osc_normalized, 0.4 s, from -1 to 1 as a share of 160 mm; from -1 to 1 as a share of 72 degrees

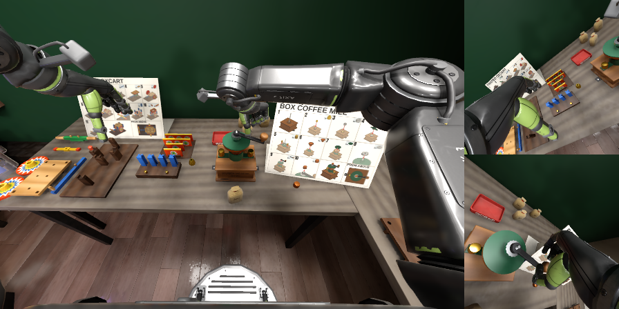R 526 -65 229, -8 -23 -97, 93 -36 0, 14, tips 17 26 106, 18 66 107, 6 43 74, -10 40 66, -21 40 59. L 431 300 328, 0 0 -100, -100 0 0, 96, tips 15 12 123, 21 -106 124, 4 -106 125, -13 -107 122, -28 -104 102. Base. Head 0 47. Camera 103 4 559, 69 0 -73, 0 -100 0

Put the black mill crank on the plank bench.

[0.011, 0.022, -0.099, -0.003, 0.004, -0.002, 0.66, 0.000, -0.007, 0.001, 0.001, 0.011, 0.000, 0.000, 0.000, 0.008, 0.000, 0.000, 0.000, 0.000, 0.000, 0.000, -0.001, -0.003, 0.001, 0.000, 0.000, 0.000, -1.00, 0.000, 0.000, 0.000, 0.000, 0.000, 0.000, 0.000, 0.000, 0.000, 0.000, 0.000, 0.000, 0.000, 0.000, 0.000, 0.000, 0.000, 0.000, 0.000, 0.000]
